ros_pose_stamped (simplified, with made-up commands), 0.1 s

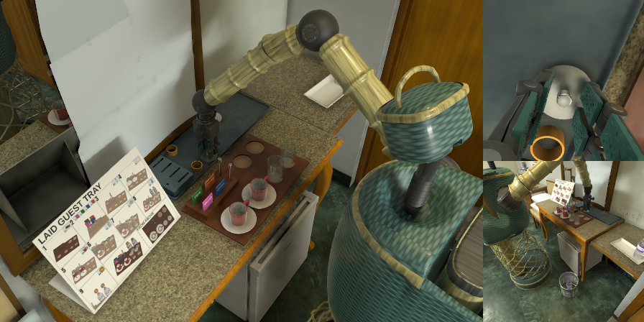R 830 -126 802, -1 0 -100, -99 -11 1, 32. Base. Camera -113 799 2178, 44 -52 -74, -76 -65 0
pose: {position: {x: 0.8300, y: -0.1265, z: 0.8023}, orientation: {x: 0.743, y: -0.669, z: -0.004, w: 0.004}}
gripper: {position: 0.0318}
base: {forward: 0.0000, left: 0.0000, turn_left: 0.000}

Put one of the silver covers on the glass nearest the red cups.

pose: {position: {x: 0.8303, y: -0.1266, z: 0.7918}, orientation: {x: 0.743, y: -0.669, z: -0.003, w: 0.003}}
base: {forward: -0.0001, left: 0.0000, turn_left: 0.000}
